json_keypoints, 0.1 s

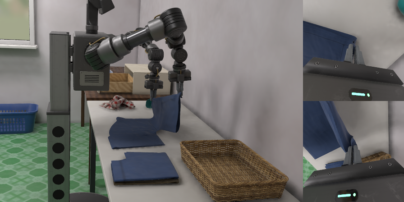R 502 -184 268, 13 7 -99, 99 -9 12, 4. L 458 228 132, 0 0 -100, 99 12 0, 7. Base. Camera -51 -1882 666, 22 94 -24, 97 -22 6
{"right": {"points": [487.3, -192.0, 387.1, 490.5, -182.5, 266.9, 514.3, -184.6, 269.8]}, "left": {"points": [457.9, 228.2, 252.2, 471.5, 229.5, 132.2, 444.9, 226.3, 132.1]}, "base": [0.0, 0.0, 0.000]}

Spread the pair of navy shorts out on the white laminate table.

{"right": {"points": [487.7, -192.3, 387.3, 492.5, -183.5, 267.3, 513.0, -185.3, 269.8]}, "left": {"points": [457.7, 229.0, 251.4, 471.4, 231.0, 131.4, 444.3, 227.7, 131.3]}, "base": [-0.2, 0.0, 0.000]}
